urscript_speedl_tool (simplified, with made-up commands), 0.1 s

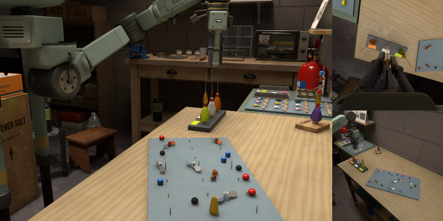R 158 103 1049, 0 100 0, -5 0 -100, 14. Base. Camera 310, 0 25 97, 100 0 0

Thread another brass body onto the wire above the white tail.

speedl(in_tool([-0.005, 0.002, 0.031, 0.00, 0.00, 0.00]), a=5)
rq_move(255)
set_base([0.000, 0.000, 0.00])
